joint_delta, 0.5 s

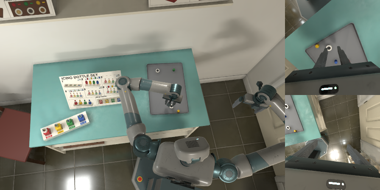R joints 115 58 -86 116 -66 107 -118, 481 -321 319, 0 0 -100, 0 -100 0, 128. L joints 79 36 -79 126 -95 99 87, 471 132 82, -1 1 -100, 4 100 1, 42. Torso joints 647. Base. Camera -121 212 1659, 36 8 -93, 27 -96 2

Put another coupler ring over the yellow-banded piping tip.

R500500500500501500500500 L486469484479470487515500 B500500500
